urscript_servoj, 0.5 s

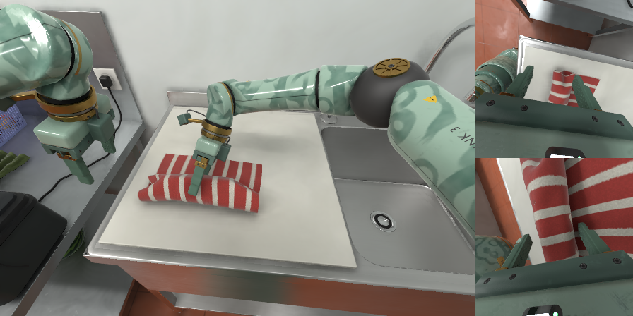R joints 100 11 -113 68 -65 79 -50, 479 20 64, -37 41 -83, 83 -25 -49, 83. L joints 100 39 -82 107 139 -136 11, 469 199 182, 6 17 -98, 96 -28 1, 70. Torso joints 337. Base. Head -10 46. Camera 146 -15 480, 69 -13 -72, -18 -98 0
servoj([1.7461, 0.1841, -1.9678, 1.1885, -1.1361, 1.3856, -0.8709]) # right
rq_move(63) # right
servoj([1.7457, 0.6839, -1.4288, 1.8602, 2.4293, -2.3704, 0.1893]) # left
rq_move(93) # left
set_torso([0.337])
set_base([0.000, 0.000, 0.0000])
set_head([-0.1815, 0.7994])

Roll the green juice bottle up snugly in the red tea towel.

servoj([2.0679, 0.1352, -2.2160, 1.7421, -1.6355, 0.7976, 0.0027]) # right
servoj([1.7443, 0.6841, -1.4281, 1.8602, 2.4284, -2.3711, 0.1894]) # left
set_base([0.000, 0.000, -0.0001])
set_head([-0.1788, 0.7994])
